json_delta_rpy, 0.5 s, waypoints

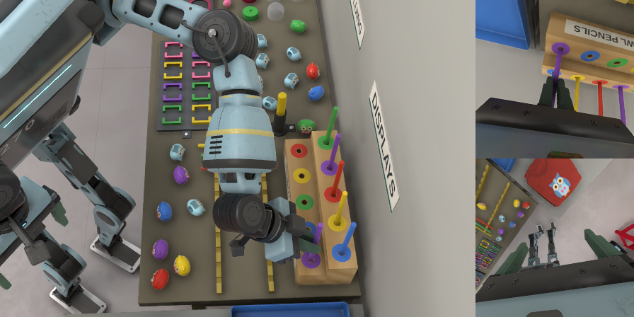R 370 -224 397, 0 0 -100, 0 -100 0, 110. L 683 127 143, 58 41 -71, -58 81 0, 10. Camera 810 -339 1206, -29 44 -85, 83 56 0

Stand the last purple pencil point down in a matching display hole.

{"right": {"position": {"x": 0.1, "y": 0.2, "z": 0.1}, "rotation": {"roll": 0.0, "pitch": 0.0, "yaw": -0.1}}, "left": {"position": {"x": -0.2, "y": 0.6, "z": -37.4}, "grip": 0.19}}
